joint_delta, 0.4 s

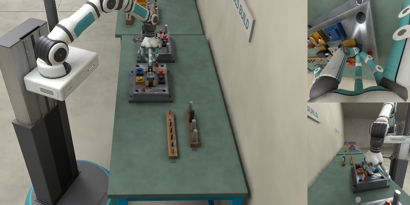R joints -73 63 65 -11 63 36, 279 591 969, 11 -23 -97, 74 67 -8, 7, tips 0 -11 147, 112 -37 129, 6 9 147, -8 10 147, -113 -37 129. Torso joints 846. Base. Camera 1019 -1078 2164, -30 71 -64, 92 40 1

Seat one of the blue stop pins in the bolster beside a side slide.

R500500499500500500493t500505498i500500500m496494498r505493501l500500500 B500500500
